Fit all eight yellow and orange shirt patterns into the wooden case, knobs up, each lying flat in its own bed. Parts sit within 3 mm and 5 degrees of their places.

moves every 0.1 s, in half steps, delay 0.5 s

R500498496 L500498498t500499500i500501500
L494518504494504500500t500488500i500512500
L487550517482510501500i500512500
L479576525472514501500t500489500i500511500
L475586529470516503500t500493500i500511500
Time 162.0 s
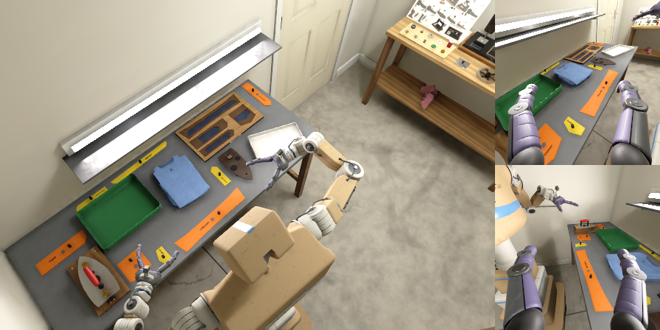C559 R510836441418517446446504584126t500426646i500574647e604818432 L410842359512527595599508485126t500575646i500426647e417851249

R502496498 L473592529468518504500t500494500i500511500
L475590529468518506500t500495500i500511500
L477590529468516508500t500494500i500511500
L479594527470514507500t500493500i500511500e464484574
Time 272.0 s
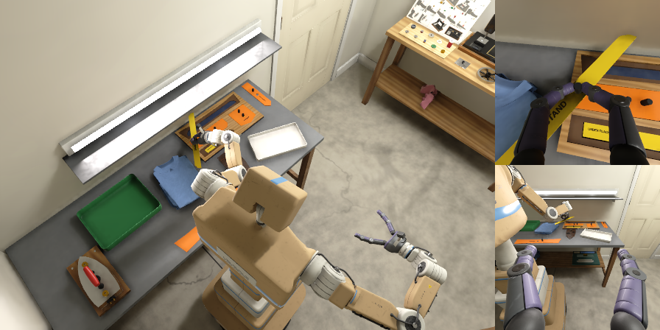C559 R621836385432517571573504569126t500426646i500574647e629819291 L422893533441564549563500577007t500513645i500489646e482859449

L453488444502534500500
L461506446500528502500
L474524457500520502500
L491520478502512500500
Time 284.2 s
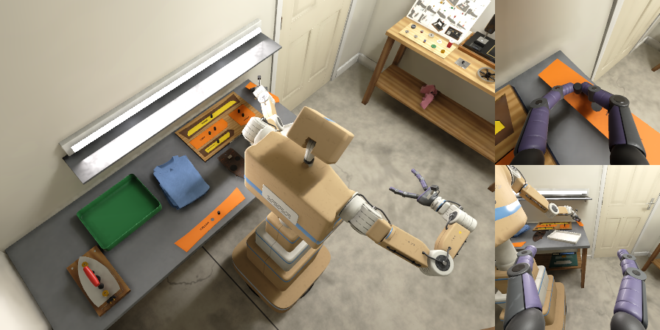C559 R667836435438517577578504562126t500426646i500574647e667819340 L516902629491564576599497514007t500512645i500489646e533853519

L508494490
L498498498498498500500
hold
hold
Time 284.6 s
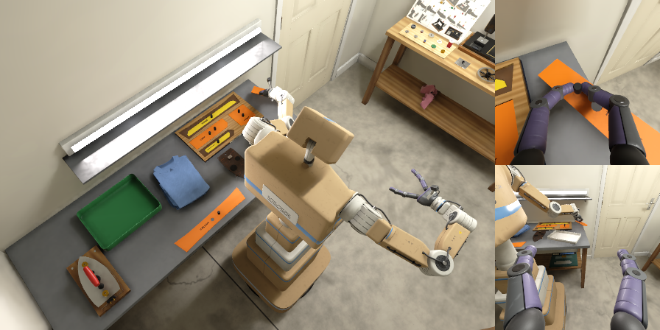C559 R667836435438517577578504562126t500426646i500574647e667819340 L527899620470564571591497541007t500512645i500489646e546847516

hold
hold
L496498500
L496500500
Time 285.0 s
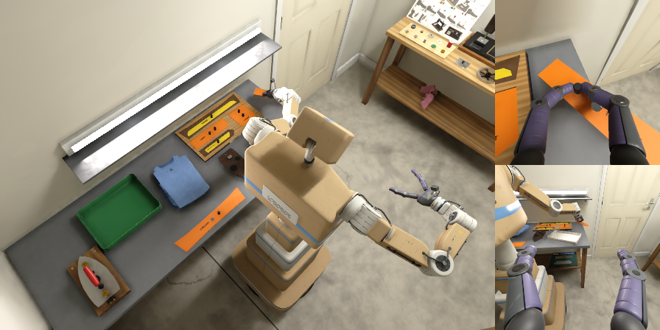C559 R667836435438517577578504562126t500426646i500574647e667819340 L528898619467565569590498544007t500512645i500489646e547846516

hold
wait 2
B501499502
B503496508
B507491518
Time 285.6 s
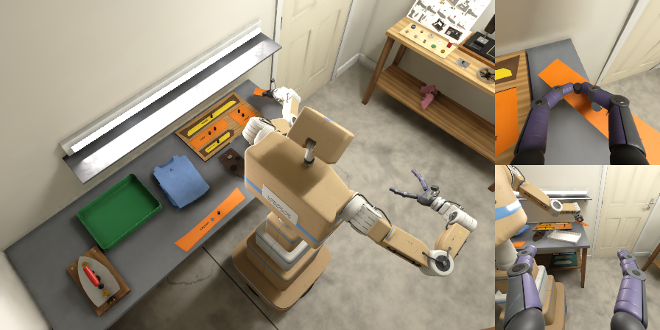C559 R667836435438517577578504562126t500426646i500574647e667819340 L528898619467565569590498544007t500512645i500489646e547846516

B511487528
B514483536
B517479545
B521475553
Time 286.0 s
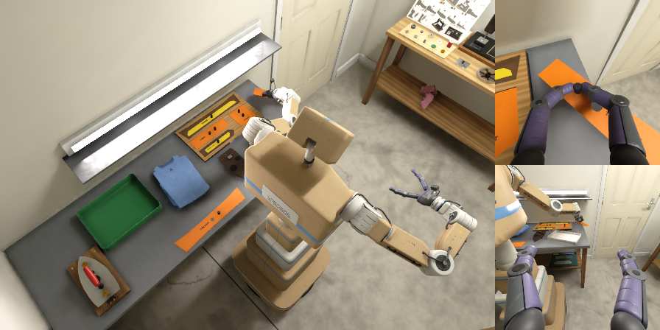C559 R668836436437517576578504563126t500426646i500574647e669819341 L527899619467565569589498545007t500512645i500489646e547846516

B524471561
B526469566
B529466572
B531465576
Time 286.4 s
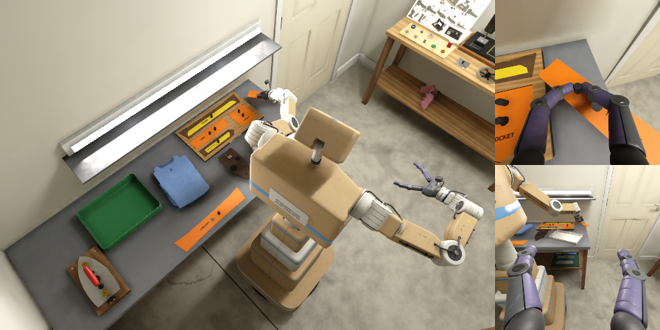C559 R675836447430517569571504571126t500426646i500574647e685819353 L515899615460565565584498554007t500512645i500489646e546846515

B532464578
B533462581
B533462582
B533462583
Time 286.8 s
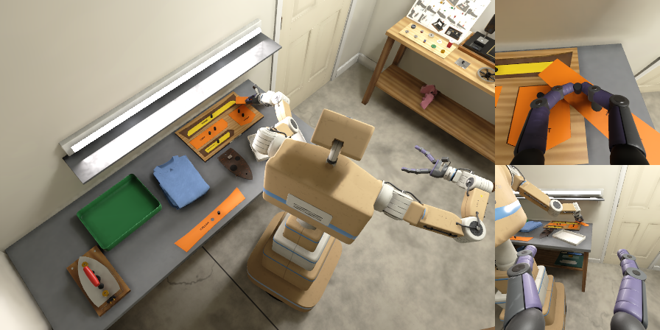C559 R685836470417517554555504583126t500426646i500574647e714819380 L495898602448565556572498570007t500512645i500489646e545846511

B532464580
B532464578
B530466573
B527468569
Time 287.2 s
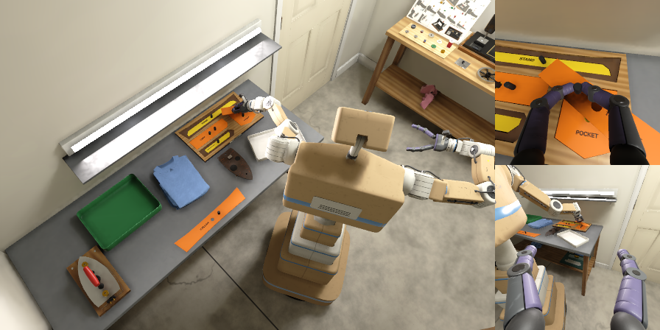C559 R691836500407517533534504594126t500426646i500574647e740819419 L475898583436565542553498585007t500512645i500489646e545846506

B524471562
B522474556
B520477549
B516481540
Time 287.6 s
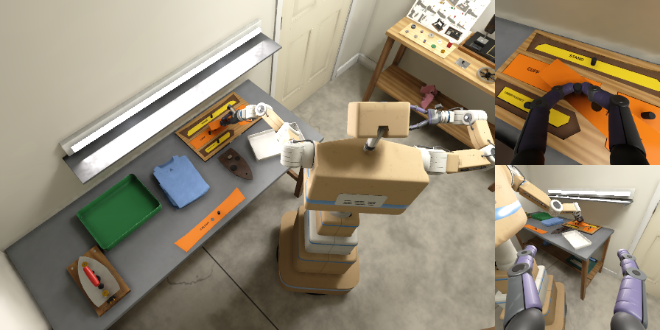C559 R689836529402517510511504599126t500426646i500574647e756819462 L460898560428565525532498595007t500512645i500489646e546846501

B512485532
B509489523
B505493513
hold
